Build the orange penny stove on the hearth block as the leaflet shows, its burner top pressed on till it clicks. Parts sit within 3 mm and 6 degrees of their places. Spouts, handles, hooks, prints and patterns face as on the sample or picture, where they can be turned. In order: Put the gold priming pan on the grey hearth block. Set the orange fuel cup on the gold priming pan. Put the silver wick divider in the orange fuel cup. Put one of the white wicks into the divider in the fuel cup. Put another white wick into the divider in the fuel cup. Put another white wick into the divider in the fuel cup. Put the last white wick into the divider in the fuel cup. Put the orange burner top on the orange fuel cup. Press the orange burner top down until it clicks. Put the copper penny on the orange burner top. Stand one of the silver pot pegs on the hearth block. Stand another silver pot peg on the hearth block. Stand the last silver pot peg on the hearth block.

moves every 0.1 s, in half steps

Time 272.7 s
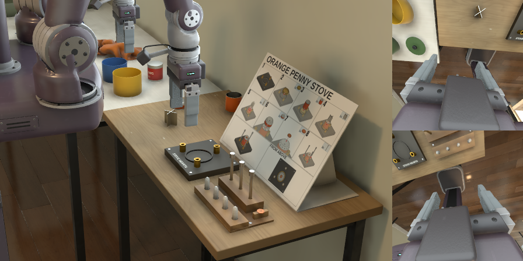C526 R495650577501600500533500406094e470530562 L447657712500600499534499406094e426548671

R498498498 L500498498
B501504497
B503513487
B507527475
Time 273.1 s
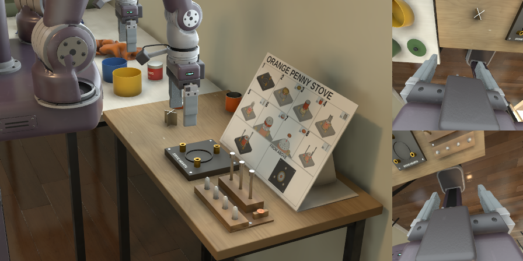C526 R495650577500600501531501405094e469530564 L450656713499600499531500405094e427548673

L497502507 B511539464
B514549455
B517556447
B518561443
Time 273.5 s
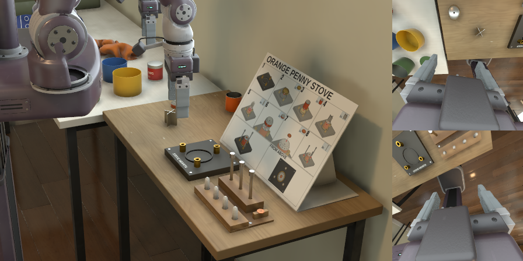C526 R492650588501600500517500402094e465530577 L467657730499600499518499402094e437548691

B518560444
R501500494 B517558446
B515551452
B513543459
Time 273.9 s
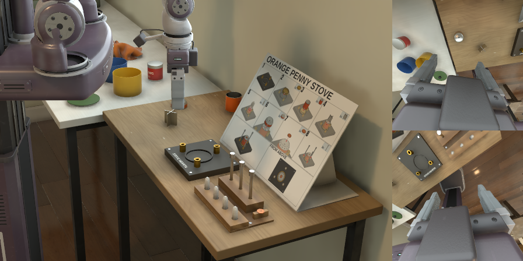C526 R491650600500600500502500400094e463530593 L488657744499600499503499400094e453548710

B509531470
B505518483
hold
hold
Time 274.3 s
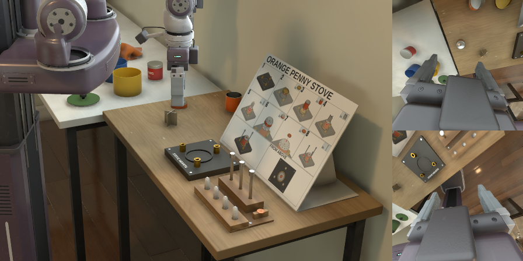C526 R492650603500600500498500400094e462530598 L494657747499600499499499400094e459547716

hold
hold
hold
hold
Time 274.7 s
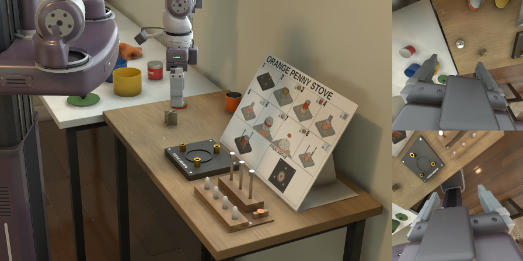C526 R491650603501600500498500400094e462530598 L494657746499600499499499400094e460548716

hold
R497500496
hold
hold
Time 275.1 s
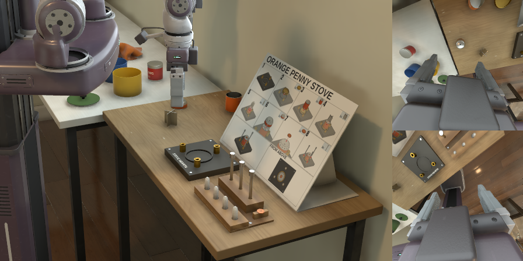C526 R491650603500600500498500400094e463530599 L494657746499600499499499400094e459548716

R501492496 L501490496
R506486491500500500460 L507486493500500500494
R518500478500494500460 L523498480500496500500
R530522464500490500460 L539516467500490500500
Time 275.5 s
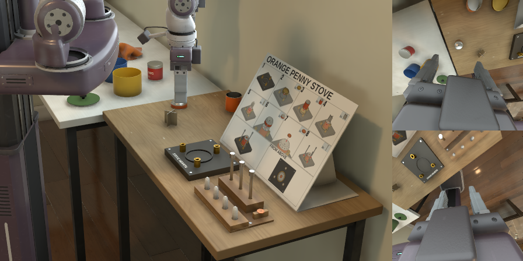C526 R494650600500600500501500400054e463530597 L497657744499600499501499400088e460547715

R544548451500484500474 L553536454500486500500
R551564446500480500500 L562550448500484498500
R553572444500478500500 L565560445500482498500
R553574444500478498500 L563562446500482498500
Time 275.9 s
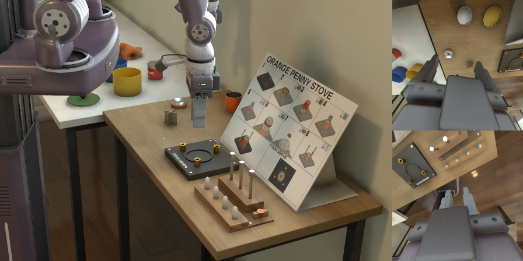C526 R505664589499600501515501401028e477540591 L510668733498600499513500401088e471555713

R550576442500478498500 L561564446500482498500
R549576444500478498500 L559564446500480498500
R549576446500478498500 L560564448500480498500
R549580446498478498500 L562566448499482496500
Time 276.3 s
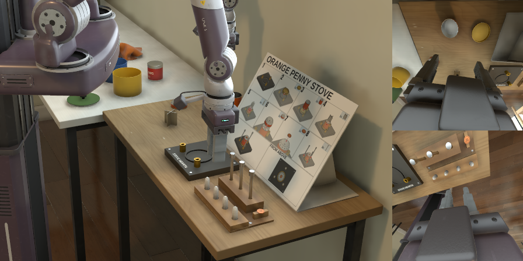C526 R516680577499600501531501405028e490556582 L523682722498600500527500404088e483567709

R547580447498478498500 L560568448499482496500
R544576451500480498500 L558568451500482498500
R534570463500486498500 L554568452500482498500
R524560473499492496500 L551566456499482496500
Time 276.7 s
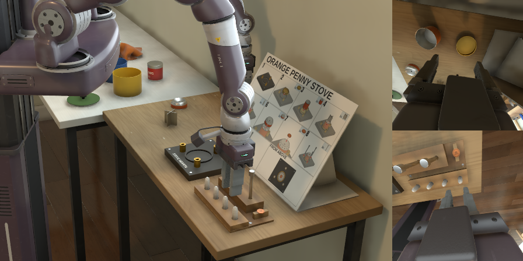C526 R524696568499600501542501409028e498573575 L536696712499600500539500408088e493582704

R512542486 L541562466499488496500
R501526496498498498500 L526554477500494498500
R498512502 L512538490
L504524497
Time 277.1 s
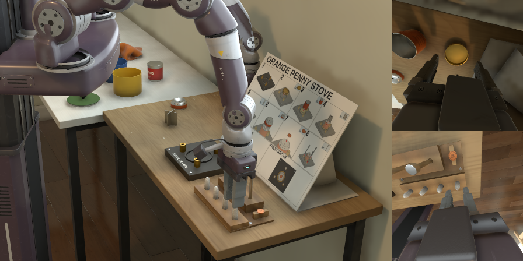C526 R526702567500600500543500410028e499580574 L541707708499600500543500410088e497595700

L500512500
hold
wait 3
L496498501
R498496498 L496496501
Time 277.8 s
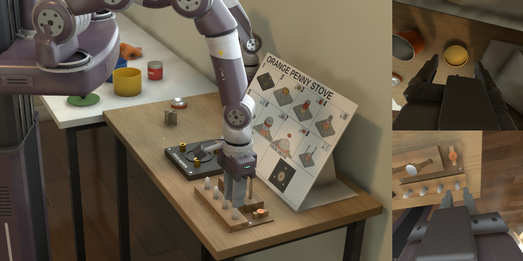C526 R526701567500600500543500410028e499580574 L541708708500600500543500410088e497596701

L496496501
hold
hold
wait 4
L496508501
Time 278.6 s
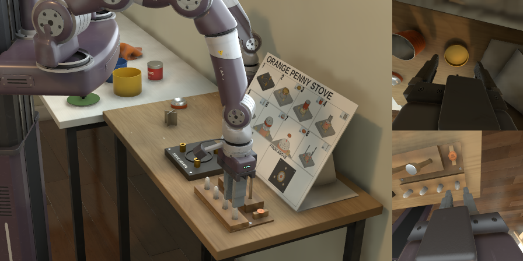C526 R525701567500600500543500410028e499580574 L541708708500600500543500410088e497596701

L494522501
L494534503
L496538503
L496532501
